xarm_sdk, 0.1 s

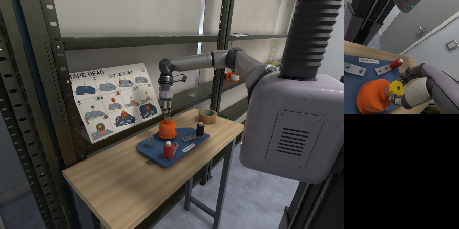R 434 -249 1046, 1 0 -100, -34 94 0, 25, tips 12 20 105, 20 58 105, 5 58 105, -8 37 47. Base. Camera 148 439 1370, 33 -85 -41, -93 -37 2
arm.set_servo_cartesian([434.4, -248.9, 1046.4, -179.9, 0.3, -160.3])
arm.set_gripper_position(268)
arm.move_thumb(12.0, 19.6, 104.6)
arm.move_index(19.8, 57.6, 105.1)
arm.move_middle(4.7, 57.5, 105.4)
arm.move_ring(-8.4, 36.6, 46.5)
base.move(0.0, 0.0, 0.0)

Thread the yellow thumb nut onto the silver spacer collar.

arm.set_servo_cartesian([434.2, -249.0, 1046.2, -180.0, 0.3, -193.5])
arm.set_gripper_position(109)
arm.move_thumb(12.2, 33.5, 100.7)
arm.move_index(18.8, 51.0, 103.8)
arm.move_middle(5.6, 50.0, 102.4)
arm.move_ring(-8.4, 36.7, 46.4)
